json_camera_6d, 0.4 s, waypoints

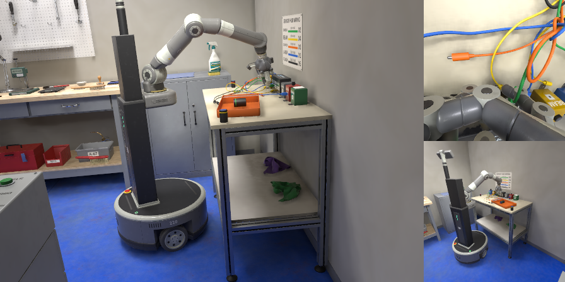R 336 -362 2212, 22 78 58, -22 -54 81, 17, tips 0 -17 167, 30 -53 61, 0 23 178, -30 -54 60. Base. Camera 1274, -8 -95 -30
{"arm": {"position": [0.336, -0.362, 2.212], "rotation": [-0.951, 0.306, -0.052, -0.218, -0.539, 0.814], "gripper": 0.017, "thumb": [0.000, -0.017, 0.167], "index": [0.030, -0.053, 0.061], "middle": [0.000, 0.023, 0.178], "ring": [-0.030, -0.054, 0.060]}, "base": [0.000, 0.000, 0.000]}

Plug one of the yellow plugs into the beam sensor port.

{"arm": {"position": [0.332, -0.365, 2.249], "rotation": [-0.951, 0.306, -0.052, -0.219, -0.540, 0.813], "gripper": 0.016, "thumb": [0.000, -0.017, 0.166], "index": [0.030, -0.052, 0.061], "middle": [0.000, 0.023, 0.178], "ring": [-0.030, -0.053, 0.060]}, "base": [0.000, 0.000, 0.000]}
